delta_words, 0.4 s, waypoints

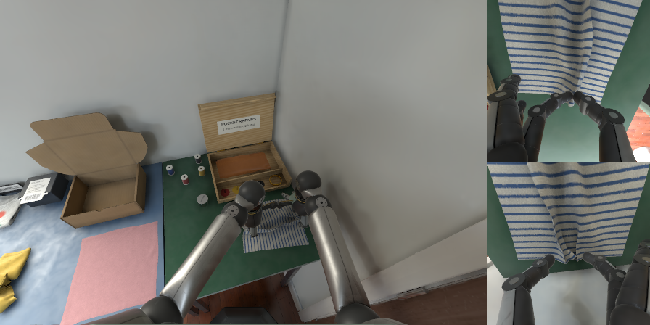R 213 755 369, 5 100 1, -20 0 98, 44, tips 0 -32 145, 23 102 129, 0 30 147, -23 101 130. L 23 741 322, 0 100 1, 24 1 -97, 0, tips 0 16 144, 23 -80 145, 0 -1 145, -23 -78 145. Base. Head 0 49. Camera 790, 0 76 65, 100 0 0

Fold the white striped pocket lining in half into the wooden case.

R down 6 tipaway 0 close 1t500499500i500500500m500500500r500502499 L right 1 down 4t500490496i500500500m500513493r500500500 B500500500 E499500
